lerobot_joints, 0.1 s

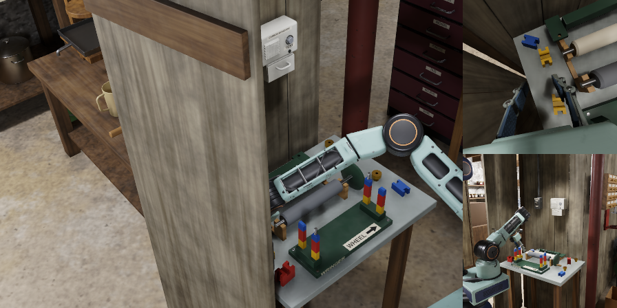R joints -6 61 59 86 -87 61 89, 588 374 832, 48 1 -88, 2 -100 0, 61. Torso joints 270. Base. Camera -433 871 2114, 69 -32 -65, -48 -87 -8
{"j1.pos": -5.5, "j2.pos": 60.6, "j3.pos": 59.1, "j4.pos": 86.4, "j5.pos": -86.9, "j6.pos": 61.1, "j7.pos": 89.0, "grip.pos": 44, "t1.pos": 269.9, "forward.pos": 0.0, "left.pos": 0.0, "turn_left.pos": 0.0}

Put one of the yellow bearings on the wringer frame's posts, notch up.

{"j1.pos": -4.5, "j2.pos": 61.0, "j3.pos": 58.6, "j4.pos": 84.5, "j5.pos": -86.6, "j6.pos": 60.2, "j7.pos": 86.4, "grip.pos": 45, "t1.pos": 269.9, "forward.pos": 0.1, "left.pos": -0.2, "turn_left.pos": 0.0}
